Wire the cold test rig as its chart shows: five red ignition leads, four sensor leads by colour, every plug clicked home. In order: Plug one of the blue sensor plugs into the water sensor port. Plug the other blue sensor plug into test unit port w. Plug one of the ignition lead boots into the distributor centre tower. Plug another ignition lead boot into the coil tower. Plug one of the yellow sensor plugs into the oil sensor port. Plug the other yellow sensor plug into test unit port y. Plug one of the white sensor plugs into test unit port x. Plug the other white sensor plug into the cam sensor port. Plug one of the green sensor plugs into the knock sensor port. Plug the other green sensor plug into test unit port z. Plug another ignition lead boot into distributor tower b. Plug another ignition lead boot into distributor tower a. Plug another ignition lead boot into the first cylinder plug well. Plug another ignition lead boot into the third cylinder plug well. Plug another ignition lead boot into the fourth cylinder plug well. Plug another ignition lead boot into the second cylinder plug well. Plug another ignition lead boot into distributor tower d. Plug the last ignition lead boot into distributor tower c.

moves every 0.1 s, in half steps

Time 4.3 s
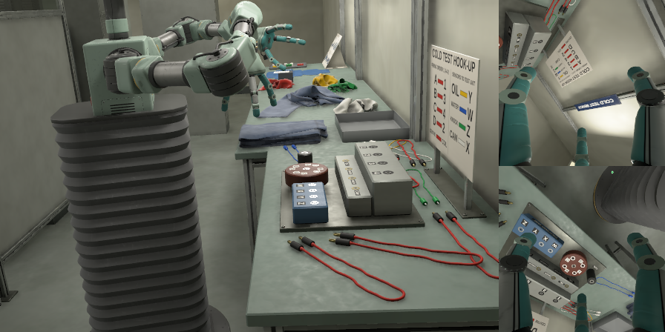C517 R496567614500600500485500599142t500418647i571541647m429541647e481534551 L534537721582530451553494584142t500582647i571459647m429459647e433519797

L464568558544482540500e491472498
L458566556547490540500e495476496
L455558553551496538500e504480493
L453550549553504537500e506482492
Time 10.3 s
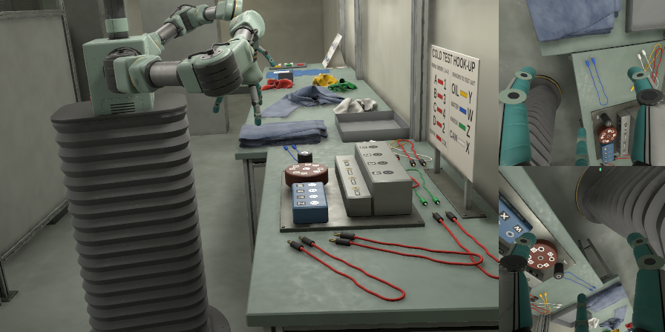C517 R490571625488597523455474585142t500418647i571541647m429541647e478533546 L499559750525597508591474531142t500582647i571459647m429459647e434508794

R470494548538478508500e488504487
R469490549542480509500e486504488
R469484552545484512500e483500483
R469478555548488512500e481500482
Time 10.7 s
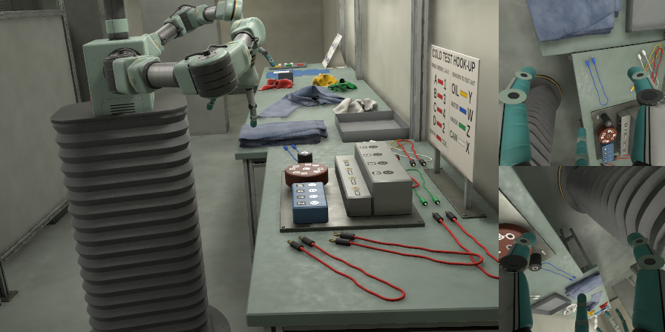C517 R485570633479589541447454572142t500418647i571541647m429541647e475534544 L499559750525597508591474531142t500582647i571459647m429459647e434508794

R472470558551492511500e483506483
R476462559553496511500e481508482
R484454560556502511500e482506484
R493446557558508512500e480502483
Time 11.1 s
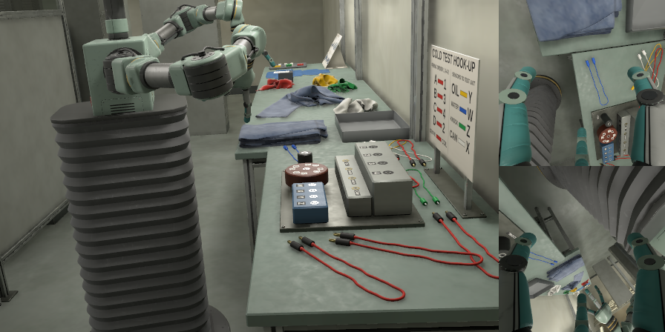C517 R481565642472575561448435556142t500418647i571541647m429541647e472534541 L499559750525597508591474531142t500582647i571459647m429459647e434508794

R504440554559516514500e477502481
R517436548561522512500e477506481 Le503502500
R532432540558530512500e476508479
R547432532556536511500e477506481 Le504500498
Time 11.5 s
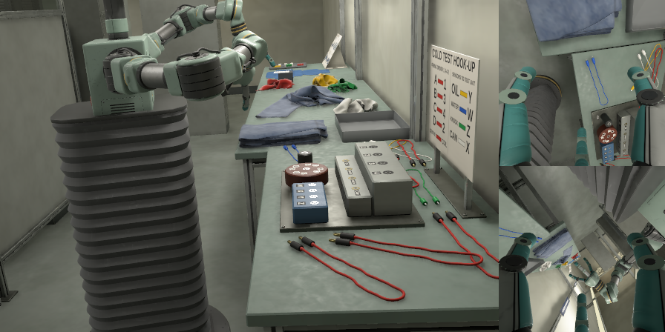C517 R483554652475546586459415533142t500418647i571541647m429541647e469534538 L499559750525597508591474531142t500582647i571459647m429459647e434508794

R562432523553542511500e477506483
R578434513550548509500e479504485 Le504502498
R592436502546554505500e480502486 Le505502497
R605442487541560501500e482500487 Le505502497
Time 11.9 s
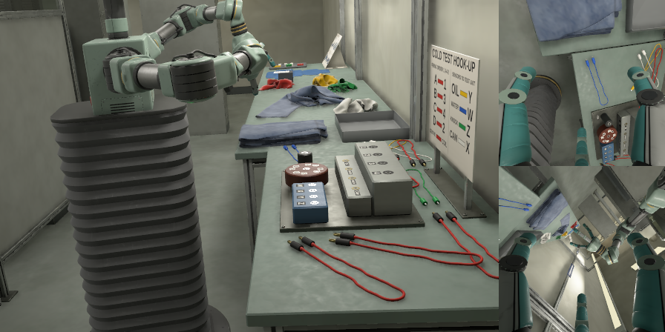C517 R495543656497518598470406516142t500418647i571541647m429541647e465534535 L499559750525597508591474531142t500582647i571459647m429459647e434508794

R614450476534564497500e485498490
R619458467525566492500e491496495
R617466461513566488500e500490500
R611474458501564483500e506490505
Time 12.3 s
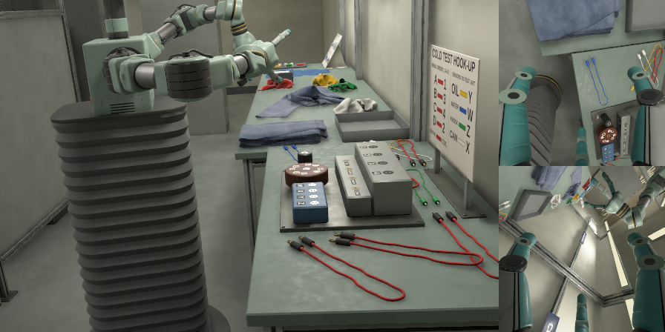C517 R515535651531502595472405511142t500418647i571541647m429541647e463533534 L499559750525597508591474531142t500582647i571459647m429459647e434508794

R603484456488560480500e509484508
R594492457476554479500e515482513
R583502458467550480500e517474514
R573510457457544482500e517472514
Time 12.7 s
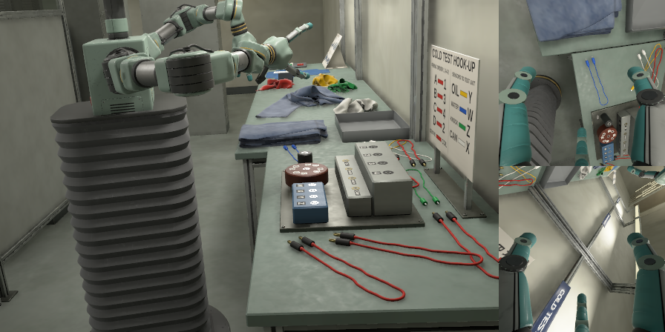C517 R531533645556504582468409526142t500418647i571541647m429541647e464530535 L499559750525597508591474531142t500582647i571459647m429459647e434508794

R560518457449540486500e517472514
R549526455438534489500e519470518
R539536454431526494500e519472518
R527542452424518496500e517474517
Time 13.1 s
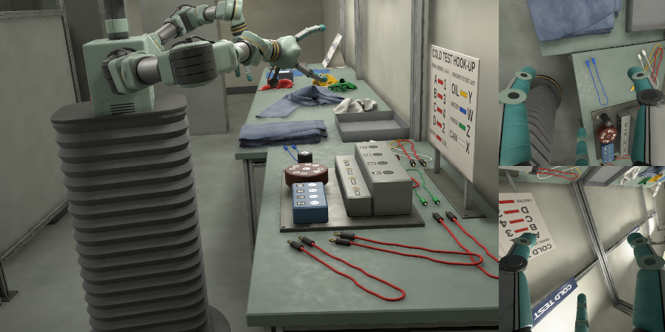C517 R542538636575522563470427561142t500418647i571541647m429541647e466526537 L499559750525597508591474531142t500582647i571459647m429459647e434508794

R516546453420510498500e515472516
R505548451416502503500e516470519
R496546452415494504500e514472517
R489544454417486508500e513472516
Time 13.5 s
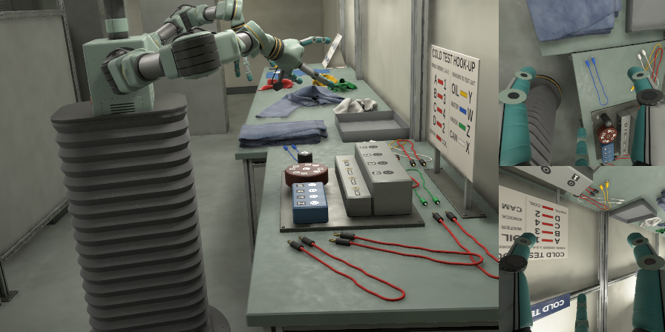C517 R545547628577546545472461588142t500418647i571541647m429541647e468522539 L499559750525597508591474531142t500582647i571459647m429459647e434508794

R481540458418478510500e513476516
R477536459422474512500e513476516
R471532460425468515500e513480516
R467528464429464516500
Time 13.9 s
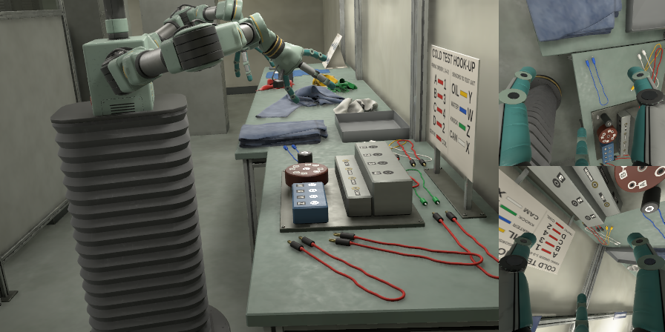C517 R542554621569566529461500592142t500418647i571541647m429541647e469518541 L499559750525597508591474531142t500582647i571459647m429459647e434508794

R465522467433460517500
R465518470440458518500
R464514472445456519500
R464510475449454520500e510486513
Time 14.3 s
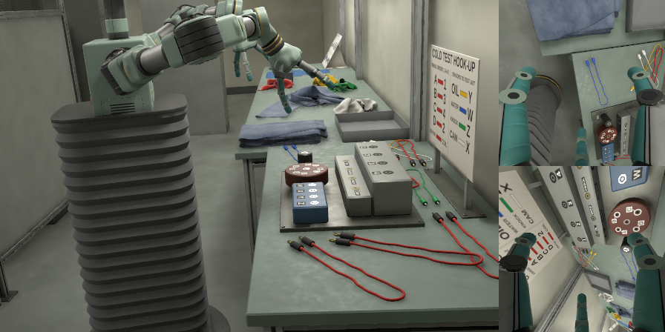C517 R536558615557581518440525576142t500418647i571541647m429541647e470514542 L499559750525597508591474531142t500582647i571459647m429459647e434508794

R463506476453454518500
R463504479458454519500
R464502480463456519500
R465500483466458518500
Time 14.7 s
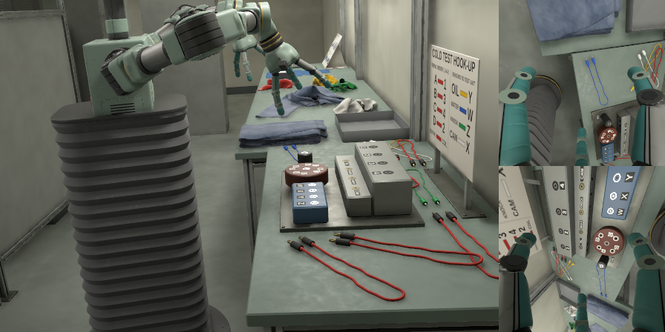C517 R530560611544589509421534550142t500418647i571541647m429541647e471512544 L499559750525597508591474531142t500582647i571459647m429459647e434508794

R469498484470460517500
R470496485474462515500
R473496488477464515500
R475496489480468514500
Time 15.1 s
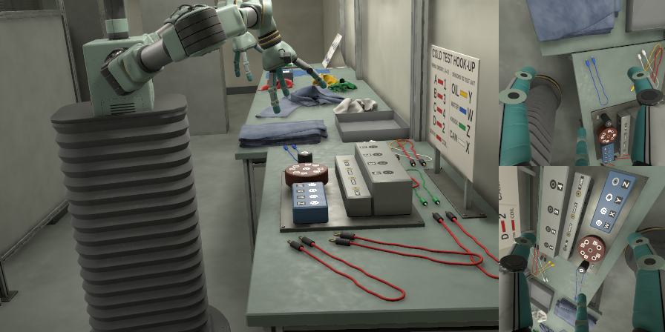C517 R525560609535594504409533526142t500418647i571541647m429541647e471510545 L499559750525597508591474531142t500582647i571459647m429459647e434508794

R478494492484472513500
R480494493487476510500
R484494494489478509500
R485494496491482508500
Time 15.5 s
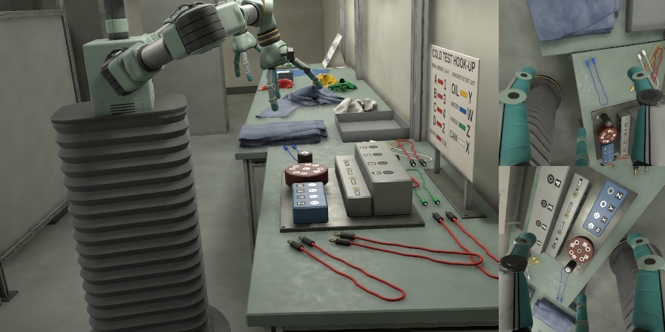C517 R522560607528596501405528509142t500418647i571541647m429541647e471509546 L499559750525597508591474531142t500582647i571459647m429459647e434508794

R490496497493486505500
R491496498
R494498498499496502500
hold
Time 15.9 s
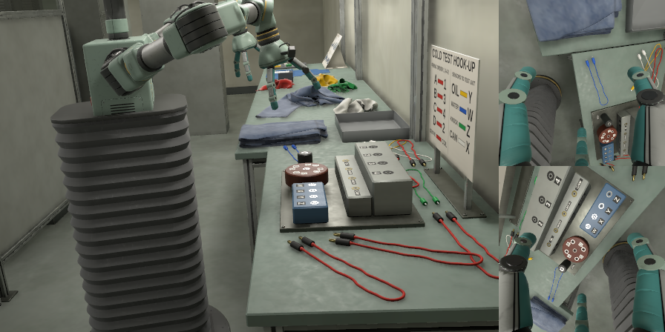C517 R521559607526596499404526503142t500418647i571541647m429541647e471509546 L499559750525597508591474531142t500582647i571459647m429459647e434508794

hold
hold
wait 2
R494496500
R494494500
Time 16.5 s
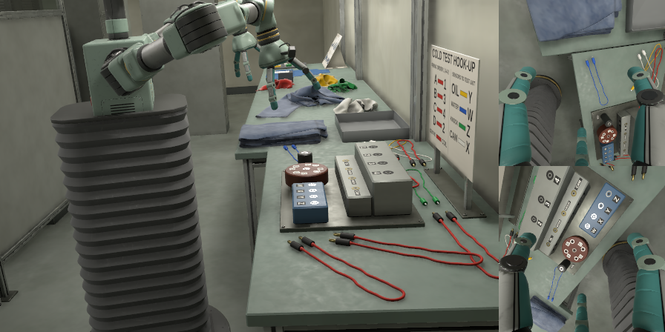C517 R521559607526597500403526503142t500418647i571541647m429541647e471509546 L499559750525597508591474531142t500582647i571459647m429459647e434508794

hold
hold
hold
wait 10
B503495499
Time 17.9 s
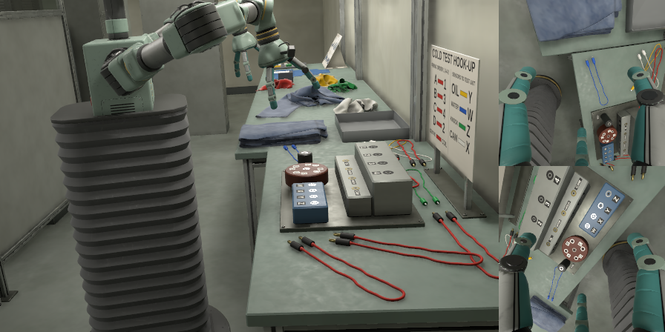C517 R521559607526597500403526503142t500418647i571541647m429541647e471508546 L499559750525597508591474531142t500582647i571459647m429459647e434508794

B508486497
B515474494
B522462491
B528452489
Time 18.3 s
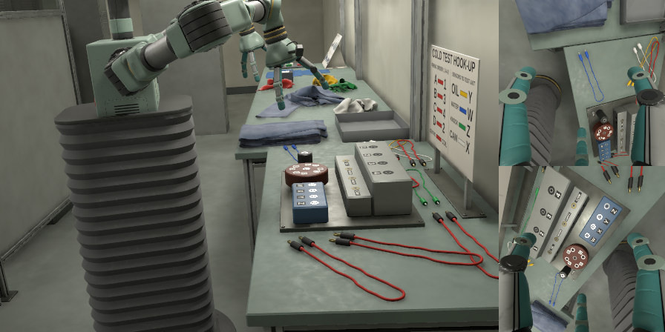C517 R527559595526597499404526504142t500418647i571541647m429541647e476509536 L509559739525597507592474529142t500582647i571459647m429459647e443508784

B531445488
B533442487
B533441486
B532444487
